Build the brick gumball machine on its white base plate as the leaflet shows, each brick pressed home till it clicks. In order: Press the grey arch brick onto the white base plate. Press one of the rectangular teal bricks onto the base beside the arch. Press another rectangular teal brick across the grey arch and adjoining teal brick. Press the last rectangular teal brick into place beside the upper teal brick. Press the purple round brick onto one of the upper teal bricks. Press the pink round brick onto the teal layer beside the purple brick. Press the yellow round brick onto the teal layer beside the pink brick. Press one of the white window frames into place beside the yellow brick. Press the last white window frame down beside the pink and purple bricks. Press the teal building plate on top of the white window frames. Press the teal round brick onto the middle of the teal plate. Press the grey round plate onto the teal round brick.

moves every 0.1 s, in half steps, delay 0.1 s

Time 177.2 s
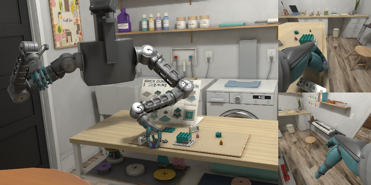C512 R386558618542591503506500400096t515488623i521606624m504606625r487607622e320579688 L508653635490585448402500519004t515466625i516438625m506457575r490460567e561596716

Lt500495498i500505498m500500499r500500499
Lt501490496i502510497m500500497r500500497
Lt501486494i502514495
L500498500i502513496m500500497r500500497
L503488500500506500500t501487496m500500497r500500497
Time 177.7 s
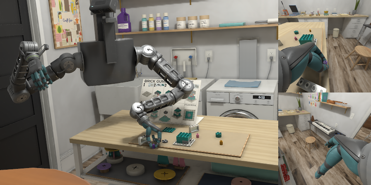C512 R386558618542591503506500400096t515488623i521606624m504606625r487607622e320579688 L508653636490585448402500519002t515464624i516439625m506457572r490460564e561596716

L508474500500512500500m500500497r500500497
L526458498500520500500m500500497r500500497
L543446499500526500500
L562434499500532500500m500500497r500499497
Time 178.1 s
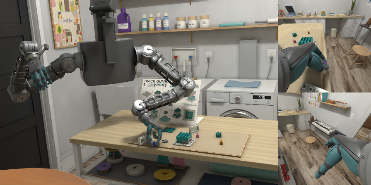C512 R386558618542591503506500400096t515488623i521606624m504606625r487607622e320579688 L510649635486585449404500527002t515464624i516439625m507456569r490460560e566593718

L575430501500536500500e577412565
L588436506500538500500m500500497r500499498e575404583
L596452515500540500500e564402599
L604474526500540500500m500499498r500499499e550408612
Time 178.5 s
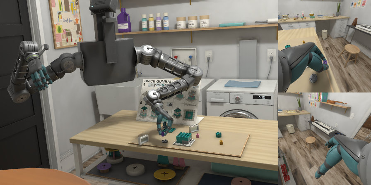C512 R386558618542591503506500400096t515488623i521606624m504606625r487607622e320579688 L524636635475585454413500549002t515464624i516439625m507456566r490459558e580577730

L603494535500538500500
L595510537499536501500
L581516534499534501500m500499499r500499499
L565518529499530501500
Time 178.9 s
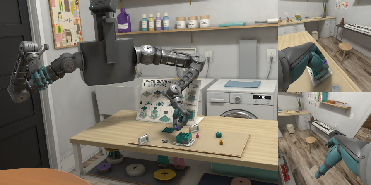C512 R386558618542591503506500400096t515488623i521606624m504606625r487607622e320579688 L544633642464585462428500570002t515464624i516439625m507455564r490458557e588561751

L552516520500524500500
L531514512500516500500
L513510505500512500500
L503506500
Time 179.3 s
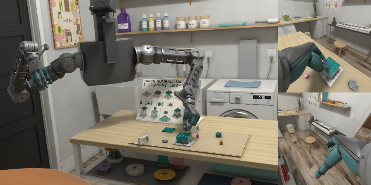C512 R386558618542591503506500400096t515488623i521606624m504606625r487607622e320579688 L555636647458585469441501581003t515464624i516439625m507454563r490457556e588555759

hold
hold
hold
L497504500
L496506501499500499500
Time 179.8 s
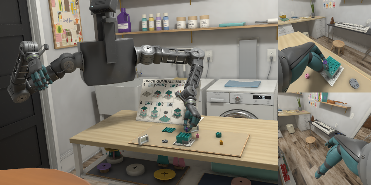C512 R386558618542591503506500400096t515488623i521606624m504606625r487607622e320579688 L555637647457585470444500583003t515464624i516439625m507454563r490457556e588555759

L497508503
L499508501
L500508500
hold
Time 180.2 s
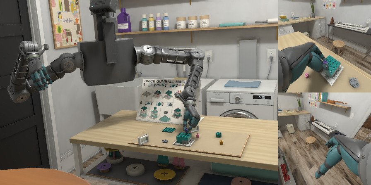C512 R386558618542591503506500400096t515488623i521606624m504606625r487607622e320579688 L555639647457585470444501583003t515464624i516439625m507454563r490457556e588556759

L501502501
hold
L500502503
L497502500
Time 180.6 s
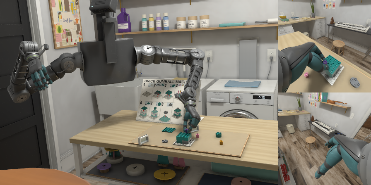C512 R386558618542591503506500400096t515488623i521606624m504606625r487607622e320579688 L555639647457585470444501583003t515464624i516439625m507454563r490457556e588556759

hold
hold
L499500499
L500500497
hold
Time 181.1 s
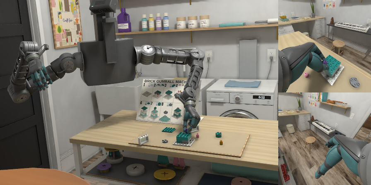C512 R386558618542591503506500400096t515488623i521606624m504606625r487607622e320579688 L555639647457585470444501583003t515464624i516439625m507454563r490457556e588556759

L501502499
L503502500
L503502503
hold
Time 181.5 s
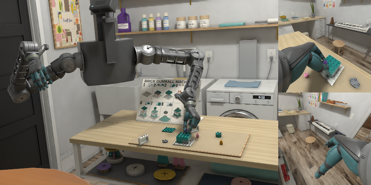C512 R386558618542591503506500400096t515488623i521606624m504606625r487607622e320579688 L555639647457585470444501583003t515464624i516439625m507454563r490457556e588556758

L498502504
hold
L497504500
hold
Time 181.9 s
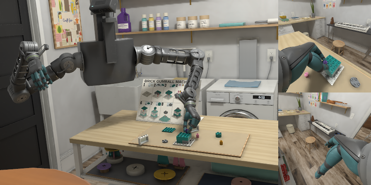C512 R386558618542591503506500400096t515488623i521606624m504606625r487607622e320579688 L555639647457585470444501583003t515464624i516439625m507454563r490457556e588556759

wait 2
Lt501494498i501507498
Lt499500500i500501500
L500500500t500502500i500498500
Lt500504500i500496500
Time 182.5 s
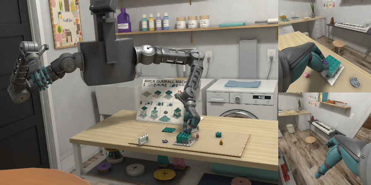C512 R386558618542591503506500400096t515488623i521606624m504606625r487607622e320579688 L555640647457585470444501583004t515465624i516439625m507454563r490457556e588556759

hold
hold
L500500500t500503500m500501504r500502504
Lt500503500m500501506r500501505
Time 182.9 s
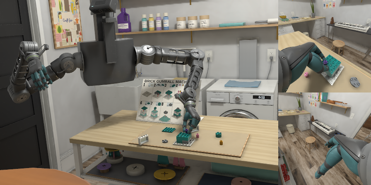C512 R386558618542591503506500400096t515488623i521606624m504606625r487607622e320579688 L555640647457585470444501583009t515469624i516435625m507454563r490457556e588556759

L497494500502500496500r500501505
L497482500505500490500m499501505r500501506
L496470501506500483500m499499503
L491468505509500478500m500500502r500501504
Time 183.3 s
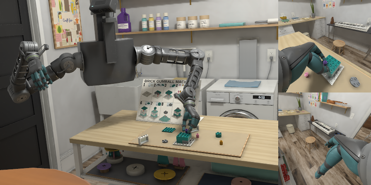C512 R386558618542591503506500400096t515488623i521606624m504606625r487607622e320579688 L555638647460587471444502583011t515471624i516434625m507456569r490459562e588556759

L488476511511498476500m500500502
L487488512509498478500m500500502
L488498514508500482500m500500502
L491506511506500486500m500500502
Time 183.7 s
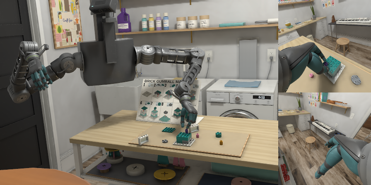C512 R386558618542591503506500400096t515488623i521606624m504606625r487607622e320579688 L553634649474594476443505582011t515471624i516434625m506456572r490460566e588555758

L493512510505500490500
L495518507
L498520507i499500500
L500518506
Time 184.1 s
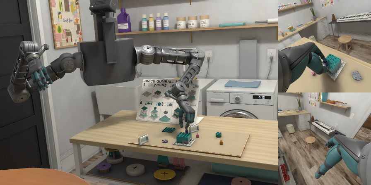C512 R386558618542591503506500400096t515488623i521606624m504606625r487607622e320579688 L552635651481596478444508583011t515471624i516435625m506456574r490460566e588556757

L498516507
L498510504
L498504504i499498501
L500496503
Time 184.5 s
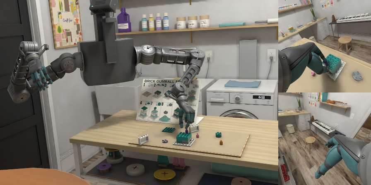C512 R386558618542591503506500400096t515488623i521606624m504606625r487607622e320579688 L552635651482596478444508583011t515471624i515435625m506456574r490460566e588556757

L501492501i499499501
hold
Li500501500
hold
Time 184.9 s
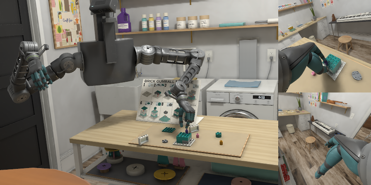C512 R386558618542591503506500400096t515488623i521606624m504606625r487607622e320579688 L552634651481596479444507583012t515471624i515433626m506456574r490460566e588556757

hold
L510496505498496504500t500503500i500498499
L524496514495490510500
L548504529492486515500
L568514538491482519500
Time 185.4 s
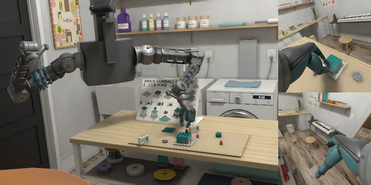C512 R386558618542591503506500400096t515488623i521606624m504606625r487607622e320579688 L554633652479595477441506581014t515474624i515433625m506456574r490460566e588555759

L582526544489480521500
L581534543489480521500
L568536538489482518500
L551532529492486515500
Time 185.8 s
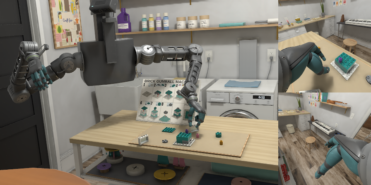C512 R386558618542591503506500400096t515488623i521606624m504606625r487607622e320579688 L569638660470590468431503572016t515474624i515432625m506456574r490460566e587549769

L532528517494488511500
L518524508495492507500
L504514502497496506500
L503506500
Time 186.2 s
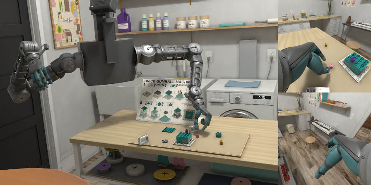C512 R386558618542591503506500400096t515488623i521606624m504606625r487607622e320579688 L576643664465585461425500566016t515474624i515432625m506456574r490460566e586548771

hold
hold
hold
L492508491500500497500
L485518484
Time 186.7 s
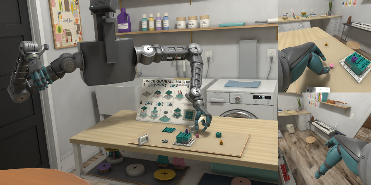C512 R386558618542591503506500400096t515488623i521606624m504606625r487607622e320579688 L576644664464584460425499566016t515474624i515432625m506456574r490460566e586548770

L480526478
L481528479
L486524485
L489520491
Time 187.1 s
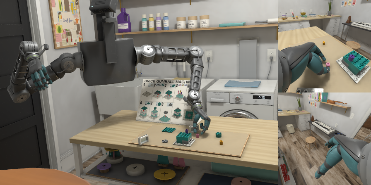C512 R386558618542591503506500400096t515488623i521606624m504606625r487607622e320579688 L573648660465585460425500566016t515474624i515432625m506456574r490460566e587553766

hold
L499504499
hold
hold
hold
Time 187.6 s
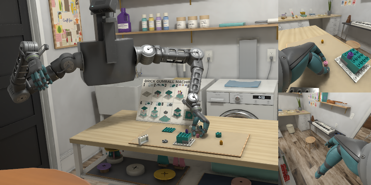C512 R386558618542591503506500400096t515488623i521606624m504606625r487607622e320579688 L572651659465585460425500566016t515474624i515432625m506456574r490460566e587555764

Lt500495500i500504500
hold
Li500504500
Lt500497500i500504500
Lt500497500i500504500
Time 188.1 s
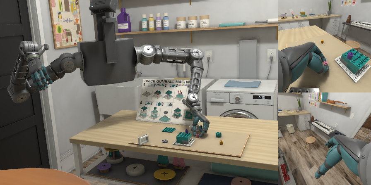C512 R386558618542591503506500400096t515488623i521606624m504606625r487607622e320579688 L572651659465585460425500566009t515470624i515436625m506456574r490460566e587555764

Lt500497500i501504500
Lt500497500i501504500
Lt500501500i500501500
Lt500495498i500505498m500500499r500500499
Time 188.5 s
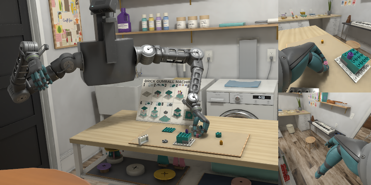C512 R386558618542591503506500400096t515488623i521606624m504606625r487607622e320579688 L572651659465585460425500566005t515468624i516439626m506456574r490460566e587555764

Lt501490497i501510497m500500497r500500497
Lt501486496i502512496
Li502512496m500500497r500500497
L500490500t501487496i502513496m500500497r500500497
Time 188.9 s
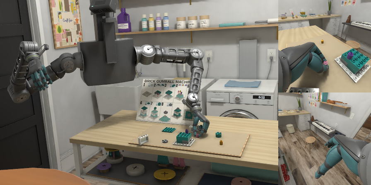C512 R386558618542591503506500400096t515488623i521606624m504606625r487607622e320579688 L572651659465585460425500566003t515466624i516441625m506456571r490460563e587555764

L500472500500498500500m500500497
L499446499m500500497r500500497
L495420494500496500500m500500497
L479410481500492500500m500500497r500499497
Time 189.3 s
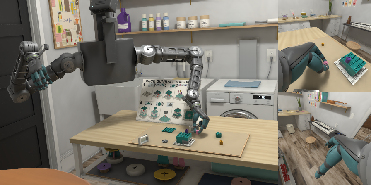C512 R386558618542591503506500400096t515488623i521606624m504606625r487607622e320579688 L571644659466585460424500565003t515466624i516441625m506456568r490460560e587552766

L456418459500486500500
L437446438500482500500m500500497r500499498
L425474425500478500500e512544416
L428496428500478500500e506552401
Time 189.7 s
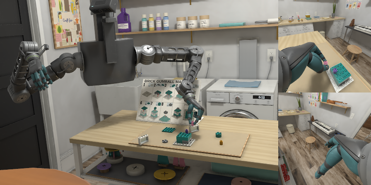C512 R386558618542591503506500400096t515488623i521606624m504606625r487607622e320579688 L563630650470585456418500557003t515466624i516441625m507455564r490459557e588551765

L437506435501480499500m500499499r500499499
L454518456501482499500
L470520471500488500500
L484518485500492500500
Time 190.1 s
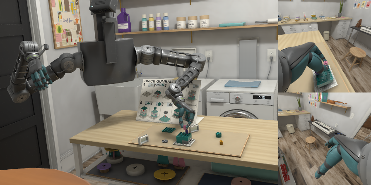C512 R386558618542591503506500400096t515488623i521606624m504606625r487607622e320579688 L551631638477585453411500545004t515466624i516441625m507455563r490458556e588561746

hold
hold
hold
hold
hold
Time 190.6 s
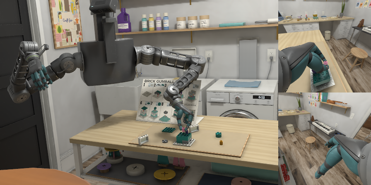C512 R386558618542591503506500400096t515488623i521606624m504606625r487607622e320579688 L550633637478585453410500543004t515466624i516441625m507455563r490458556e587564742

L501508499499500499500
L501518499
L500524500497500497500
L500522500
L501518501500500497500
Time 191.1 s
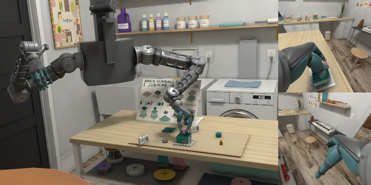C512 R386558618542591503506500400096t515488623i521606624m504606625r487607622e320579688 L550635636479585452410502543004t515466624i516441625m507454563r490458556e586566742

L503514500
L500510500
hold
L500502500
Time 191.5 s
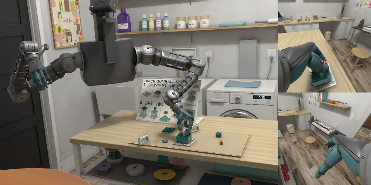C512 R386558618542591503506500400096t515488623i521606624m504606625r487607622e320579688 L550639636480585452410503543004t515466624i516441625m507454563r490458556e586567741

L500502503
hold
L499502501
L497502500
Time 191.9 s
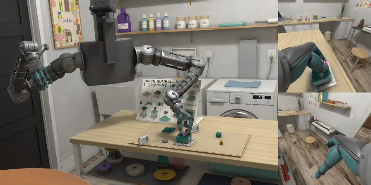C512 R386558618542591503506500400096t515488623i521606624m504606625r487607622e320579688 L550639637480585452410503543004t515466624i516441625m507454563r490458556e586567741

L496502498
L497502497
L499502496
L503502497
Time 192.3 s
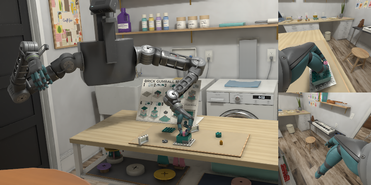C512 R386558618542591503506500400096t515488623i521606624m504606625r487607622e320579688 L550639636480585452410503543004t515466624i516441625m507454563r490458556e586567741

hold
L504500502
L503500503
L501502504
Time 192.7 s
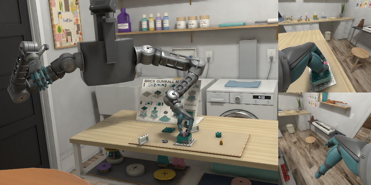C512 R386558618542591503506500400096t515488623i521606624m504606625r487607622e320579688 L550639636480585452410503543004t515466624i516441625m507454563r490458556e586567741

L498502504
L497502503
L497502500
hold
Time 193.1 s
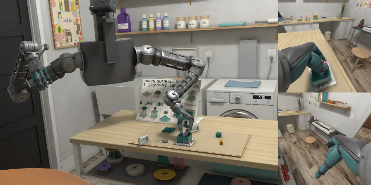C512 R386558618542591503506500400096t515488623i521606624m504606625r487607622e320579688 L550639637480585452410503543004t515466624i516441625m507454563r490458556e586567742

hold
L497502500
hold
hold
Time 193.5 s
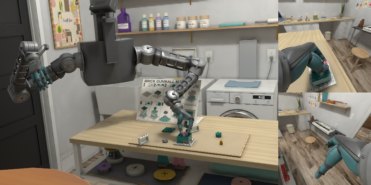C512 R386558618542591503506500400096t515488623i521606624m504606625r487607622e320579688 L550639637480585452410503543004t515466624i516441625m507454563r490458556e586567741

hold
Lt501493498i501507497
Lt500499500i500501500
Lt500502500i500498500
Lt500504500i500497500
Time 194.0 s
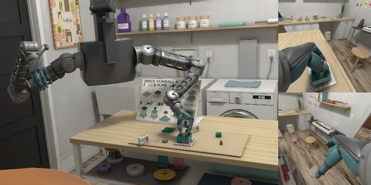C512 R386558618542591503506500400096t515488623i521606624m504606625r487607622e320579688 L550639637480585452410503543005t515467624i515439626m507454563r490458556e586567741

Lt500504500i500497500
hold
Lt500503500
hold
L501494499501500499500t499503500
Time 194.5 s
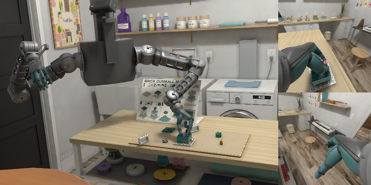C512 R386558618542591503506500400096t515488623i521606624m504606625r487607622e320579688 L550639637480585452410503543010t516470624i516436626m507454563r490458556e586567741

L501482499506500495500
L499472499513500491500t499500501i499498500m500502503r500501504
L492470500519498488500m500501504r500502506e500488470
L486476502522498485500i500499500m500501507r500502506
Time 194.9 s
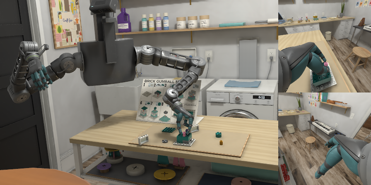C512 R386558618542591503506500400096t515488623i521606624m504606625r487607622e320579688 L550636637483588455410504543012t515473624i515436626m507455564r490458557e586567740

L483486505522498485500r500501506
L481498506519500488500m500500502
L483506505514500492500m499500502
L490512504510500493500
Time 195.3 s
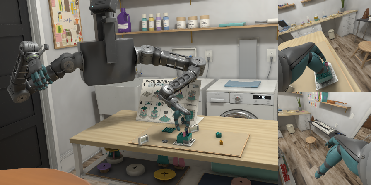C512 R386558618542591503506500400096t515488623i521606624m504606625r487607622e320579688 L547633638491594468410506543012t515472625i515434626m507456570r490460565e585566733

L496516504m500500502r500500501
L498520507m500500502
L498520507m500500502
L496514504m500500502
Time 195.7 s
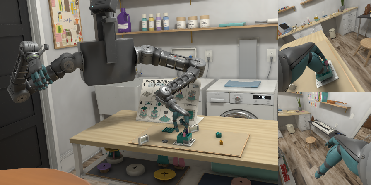C512 R386558618542591503506500400096t515488623i521606624m504606625r487607622e320579688 L546635639495596472410508543012t515472625i515434626m506456572r490460566e584568731

L494508503i499501500
L496502501
L497494500
L497490500i500502499
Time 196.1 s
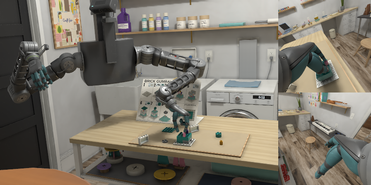C512 R386558618542591503506500400096t515488623i521606624m504606625r487607622e320579688 L546635639495596472410508543012t515472625i515433626m506457574r490460566e584568731

hold
hold
hold
L513492499497494503500t500503500i500497501
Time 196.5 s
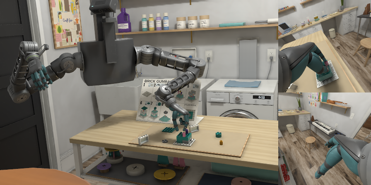C512 R386558618542591503506500400096t515488623i521606624m504606625r487607622e320579688 L546634639494596472410507543011t515472625i515435625m506456574r490460566e584567731

L530486500493488504500
L558482504488480505500
L583484507486474505500i500499500
L604486507484470506500e515472549
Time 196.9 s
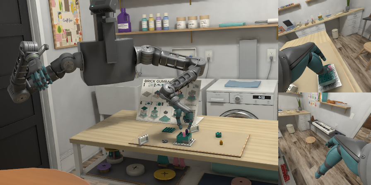C512 R386558618542591503506500400096t515488623i521606624m504606625r487607622e320579688 L554631639495594467406507534015t515475625i515432626m506456574r490460566e585566734

L614492506483470508500e512472549
L619498504483472508500e510476546
L619508504484472506500
L610522501484472506500
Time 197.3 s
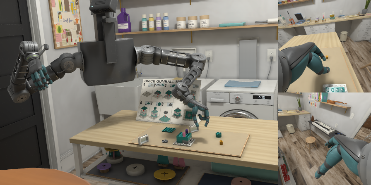C512 R386558618542591503506500400096t515488623i521606624m504606625r487607622e320579688 L577630639497589455401504514015t515475625i515432626m506456574r490460566e588561743

L596534498484472506500
L568548491488478505500
L542556483491486503500
L518552481494492503500
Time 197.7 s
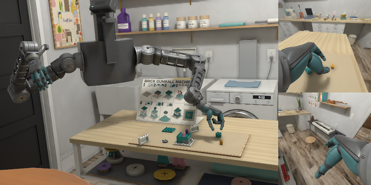C512 R386558618542591503506500400096t515488623i521606624m504606625r487607622e320579688 L594637638502585447400500497015t515475625i515432626m506456574r490460566e588562746

L506540486497494500500
L500520492
L500508497
hold
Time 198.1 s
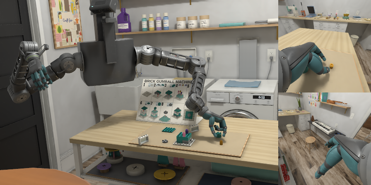C512 R386558618542591503506500400096t515488623i521606624m504606625r487607622e320579688 L596644635504584446400500493015t515475625i515432626m506456574r490460566e586566741

hold
L499508490
L499518479
L501526472e493512469
L502528473
